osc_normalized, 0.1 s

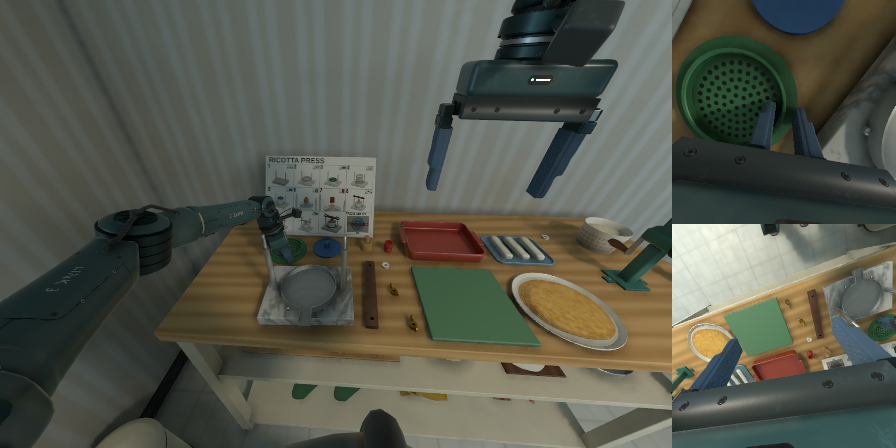R 398 -122 1281, 0 0 -100, 0 100 0, 110. L 640 262 883, 14 -22 -97, -86 -50 -2, 22. Base. Head 10 34. Camera 116 15 1394, 81 14 -56, 17 -99 0

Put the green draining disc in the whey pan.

[0.000, 0.000, 0.000, 0.000, 0.000, 0.000, -1.00, 0.000, 0.000, 0.000, 0.000, 0.000, 0.000, 1.00, 0.000, 0.000, 0.000, 0.000, 0.000]
